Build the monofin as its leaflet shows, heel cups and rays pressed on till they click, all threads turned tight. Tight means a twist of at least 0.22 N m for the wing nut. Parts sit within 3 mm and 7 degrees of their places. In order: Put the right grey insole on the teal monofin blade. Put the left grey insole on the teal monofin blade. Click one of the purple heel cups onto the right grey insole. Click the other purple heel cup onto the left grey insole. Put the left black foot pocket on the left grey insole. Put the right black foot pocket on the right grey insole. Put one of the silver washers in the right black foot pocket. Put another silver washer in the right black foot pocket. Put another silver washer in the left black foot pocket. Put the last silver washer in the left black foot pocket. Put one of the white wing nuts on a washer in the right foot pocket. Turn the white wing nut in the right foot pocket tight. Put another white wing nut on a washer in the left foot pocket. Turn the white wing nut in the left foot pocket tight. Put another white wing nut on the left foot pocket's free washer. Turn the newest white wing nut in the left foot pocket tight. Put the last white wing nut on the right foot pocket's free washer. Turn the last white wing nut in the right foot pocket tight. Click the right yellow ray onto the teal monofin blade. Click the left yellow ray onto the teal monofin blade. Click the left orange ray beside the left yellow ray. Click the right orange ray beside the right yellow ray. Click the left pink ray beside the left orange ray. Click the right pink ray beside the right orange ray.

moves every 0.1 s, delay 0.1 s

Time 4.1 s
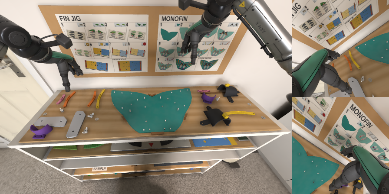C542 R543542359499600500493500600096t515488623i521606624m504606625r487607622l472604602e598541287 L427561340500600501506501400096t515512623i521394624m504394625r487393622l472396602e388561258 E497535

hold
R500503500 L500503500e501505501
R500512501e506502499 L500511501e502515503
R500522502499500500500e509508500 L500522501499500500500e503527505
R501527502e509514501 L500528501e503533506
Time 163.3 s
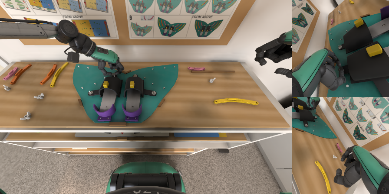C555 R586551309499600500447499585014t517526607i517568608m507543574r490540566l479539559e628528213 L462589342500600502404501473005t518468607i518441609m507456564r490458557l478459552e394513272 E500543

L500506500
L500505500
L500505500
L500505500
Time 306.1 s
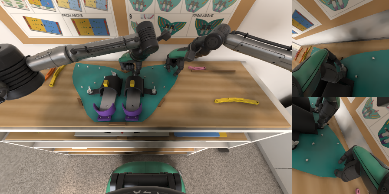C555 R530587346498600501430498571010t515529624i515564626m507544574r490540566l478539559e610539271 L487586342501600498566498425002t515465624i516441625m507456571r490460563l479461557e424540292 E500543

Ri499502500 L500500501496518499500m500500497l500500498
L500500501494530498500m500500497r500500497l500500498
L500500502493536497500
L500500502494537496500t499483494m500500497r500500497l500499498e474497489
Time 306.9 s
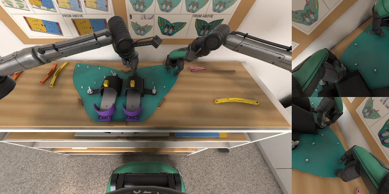C555 R530588346499600501430499571010t515529624i515564625m507544574r490540566l478539559e610539271 L487586343500599487486487402002t518465624i516440625m507456565r490460558l479459553e407540284 E500543

L501500499506536496500e479502486
Ri500499500 L501500498506537497500t497483494i503517494m500499499r500498499
R501504500 L501500498506537497500
L502500499505537497500
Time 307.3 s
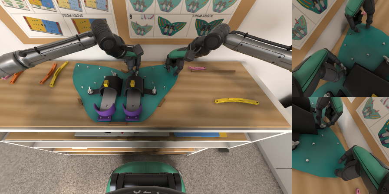C555 R530587346499600500430499571010t515529625i515565626m507544574r490540566l478539559e610539271 L487586342500600496439497421001t520464624i515440626m507455563r490458556l478459551e400541279 E500543

Rt499500499 L502500499504537498500t494485494i503519493
L502500499502536499500
L502500498501535500500
L502500498500532500500t490486495
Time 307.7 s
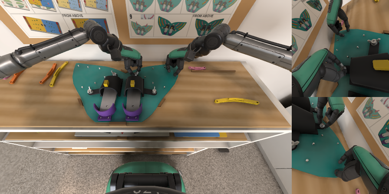C555 R530587346499600500430499571010t515529624i515564625m507544574r490540566l478539559e610539271 L487586343500600501409500458001t522463624i515439626m507455563r490458556l478459551e401543279 E500543

Rt500501500 L502500498500528500500e512502509
L502500497499525500500
L502500497499523500500t487486494i504520492
L502500497499521500500
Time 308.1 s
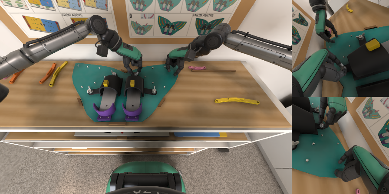C555 R530587346499600500430499571010t515529624i515564625m507544574r490540566l478539559e610539271 L487585343501600501400501491001t523463624i515439626m507455563r490457556l478459551e406544282 E500543

Rt500502500i500501500 L502500496499516501500
L501500496499511501500
L501500496499509501500
L501500496499509500500
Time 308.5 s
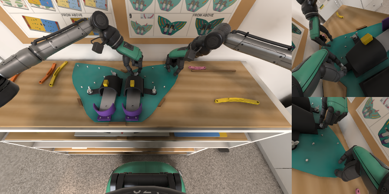C555 R530587346499600500430499571010t515529624i515564625m507544574r490540566l478539559e610539271 L487585343500600502400500507001t523463624i515440626m507455563r490457556l478459551e409545284 E500543

L501500496499510500500
L501500496499509501500
Rt499501499
hold
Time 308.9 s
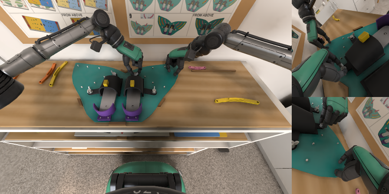C555 R530587346499600500430499571010t515529624i515564625m507544574r490540566l478539559e610539271 L487585343500600502401500515001t524463624i515440625m507455563r490457556l478459551e411545285 E500543

Ri499500500
hold
L500499499500500500500
Rt500500501
hold
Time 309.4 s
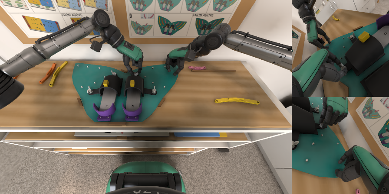C555 R530587346498600501430498571009t514530624i515564625m507544574r490540566l478539559e610539271 L487585343501600502401500513001t524463624i516440625m507455563r490457556l478459551e410545285 E500543

Rt500499501i499501501
L500500500500500500500
hold
hold
Rt501498500
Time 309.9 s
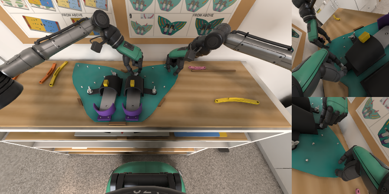C555 R530587346498600501430498571008t514530624i515564626m507544574r490540566l478539559e610539271 L487585343501600503401500512001t524463624i516440625m507455563r490457556l478459551e410545285 E500543

L500500500499501500500t492489496i503516494
L500500498498489501500t495496499i501506498
L501500496498472501500t500501500i500499500
Rt500499500i499502499 L500500496499461500500t500501500
L500500497499458499500t502501500i500498500
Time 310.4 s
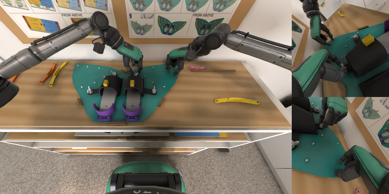C555 R530587346498600501430498571010t515529624i515563626m507544574r490540566l478539559e610539271 L487585343499600501401499487003t522465624i515439626m507455563r490457556l478459551e404544281 E500543

L501499499499462499500t501502500i500498500e484491490
Ri499502500 L501498500499469499500t500505500i500496500m500500501r500500501l500500501
L500498501499481500500t496506500m500502504r500500503
L500500500t494505500m500503505r500501503l500502505
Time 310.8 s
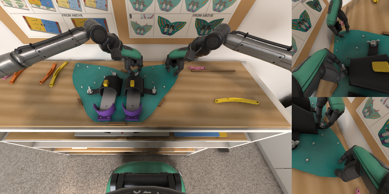C555 R530587346499600501430499571010t515530624i515565625m507544574r490540566l478539559e610539271 L487585342501600499419500442007t523468624i515435626m507455563r490458557l478459552e399542279 E500543

Rt500498501 Lt494503501m499500505r500502507l500501503
Ri500501501 Lt495502501m499500504l501503504
Ri500500501 L500499500t497501500r500500504l501502503
R500497500 L500489500m500500502r500500502
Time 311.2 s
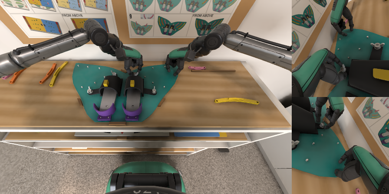C555 R530587346499600500430499571010t515530624i515565625m507544574r490540566l478539559e610539271 L487585342500600499421500439012t516472625i515433626m506457569r490460564l478461556e399542279 E500543

R501491500 L500478500m500500502r500500502
R505485498500496500500 L500468500m500500502l500499501
R509484494500492500500t500503500i500496500 L499464499m500500502
R511488492500487501500t500503499i500496499 L497457497m500500502l500499501e499481502
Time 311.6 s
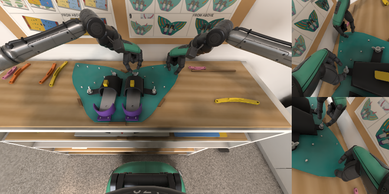C555 R531583345499600500427499569011t515528625i515565626m507544574r490540566l478539559e611537270 L487576342500600499421500439012t515472624i515433626m506457571r490460566l479462558e400538279 E500543

R512492492500483501500t500509498i501491498m500500499r500500499 L494452496m500500502l500500501
R512496493500481500500t500505500i501496500m499500500r499500500 L489449495500498500500m500500502
R512497493500480500500t500505499i501495499r500500499 L484450493500496500500
R512498492500480500500t500498501i500501501m500500501r500500501 L474459488500494500500m500499501
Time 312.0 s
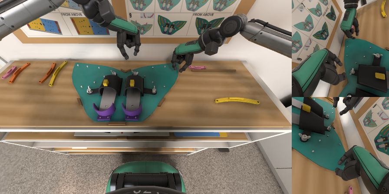C555 R536580342498600501413498550001t515535624i516558625m506544574r490540566l478539559e613538267 L484556340501600499422500438012t515472624i515433626m506457574r490460566l478461559e397530278 E500543

R512498492500480501500t500499500 L465468484500494500500
R512499492500480500500t500499501 L457481481500494500500e471494470
R512499492500480500500 L454491479500494500500e469496464
R513499492499480500500 L452499478500493500500
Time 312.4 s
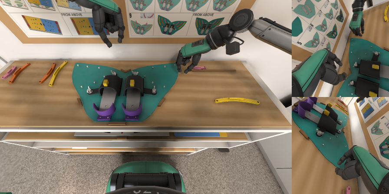C555 R541580339498600501403498524002t515534624i516559626m506544574r490540567l478539559e613539267 L469545333501600500427501431012t515472624i515433626m506456574r490460566l478461559e387527267 E500543

R514500492499481500500 L451501478500493501500
R513500492500481500500e498498503 L451501479500494501500
R513500491500480500500 L451501479500494500500
R514500491500480500500 L451500478500494500500
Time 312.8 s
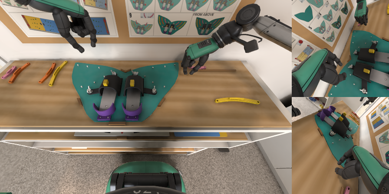C555 R546580336498600500400498496002t515535625i516559626m506544574r490540567l478539559e613539268 L449545325500600501434501425012t515472624i515433626m506456574r490460566l478461559e376528248 E500543

R514500491499480500500 L451501478499493501500
R514500491499480500500 L451500478499493501500
R514500491500480500500 L452501479500494500500
R515500491500481500500 L454502480500494500500
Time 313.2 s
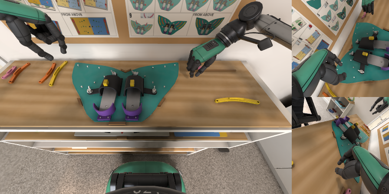C555 R552580332497600499405497468002t515535625i516559626m506544574r490540567l478539559e611539269 L429545316500600502442501419012t515472624i515433626m506456574r490460566l478461559e372527227 E500543

R516499490499481500500 L458505481500494500500
R516500490499480500500 L468508486500496501500
R516500490500480500500e498496503 L478511491500498501500
R517500490500481500500 L489508496
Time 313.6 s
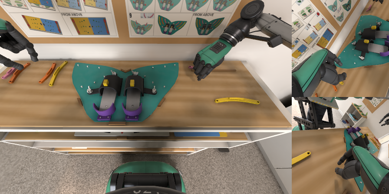C555 R559580328497600499418497443002t515535625i516559626m506544574r490540567l478539559e611539270 L414547309500600502447502415012t515472624i515433626m506456574r490460566l478461559e372526213 E500543

R518499489500481499500 L496504498
R519500488499480499500
R519500488499480500500
R520500488499481500500
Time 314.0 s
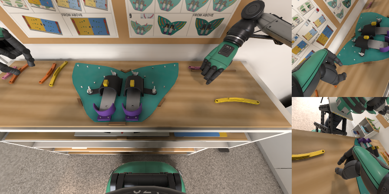C555 R566580324498600498437497423002t515535625i516559626m506544574r490540567l478539559e611539270 L412549308500600502447502415012t515472624i515433626m506456574r490460566l478461559e372526212 E500543

R521500487500481500500e505490495
R523500486500480500500e507483494 Le500503502
R524499485500480500500e508477492
R525501484499480500500e508476490
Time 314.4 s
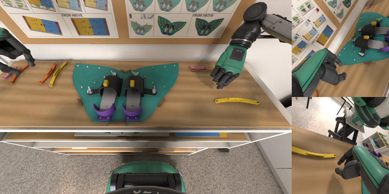C555 R575580318498600498460497408002t515535625i516559626m506544574r490540567l478539559e614533267 L412549308500600502447502415012t515472624i515433626m506456574r490460566l478461559e372527212 E500543

R525500484499481500500e507475490
R525502484499482500500e507478488
R524504485500483500500e507484488
R520507487500487500500e506493490
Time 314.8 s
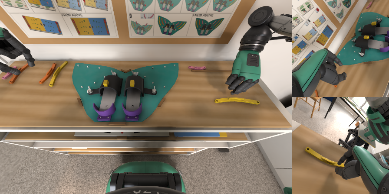C555 R586581312498600497486497401002t515535625i516559626m506544574r490540567l478539559e617524262 L412549308500600502447502415012t515472624i515433626m506456574r490460566l478461559e372527212 E500543

R515510490499492499500e505501492
R508508495499496499500e502502497
R503504498
hold
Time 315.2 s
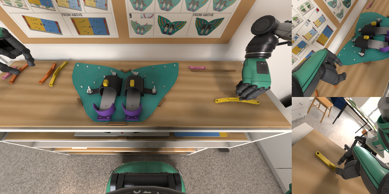C555 R591584309499600496497496400002t515535625i516559626m506544574r490540567l478539559e618524260 L412549308500600502447502415012t515472624i515433626m506456574r490460566l478461559e372527212 E500543

hold
hold
R499502500
R499504500501501500500
R499505499
